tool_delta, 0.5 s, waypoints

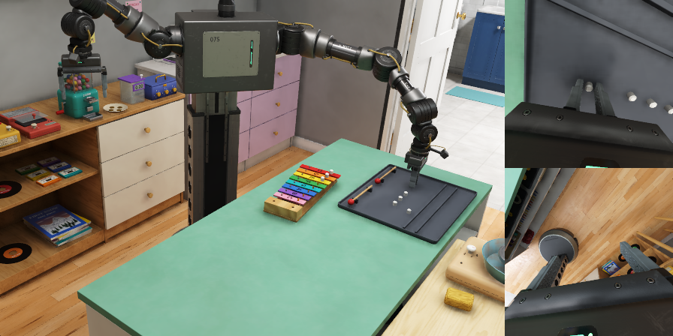R -492 542 1569, 0 100 0, -95 0 -30, 110. L 643 887 1743, 0 100 0, -50 0 -86, 23. Base. Camera 1688, 2 44 90, 100 -5 0

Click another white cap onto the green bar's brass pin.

R500500500 L500500480500500500477
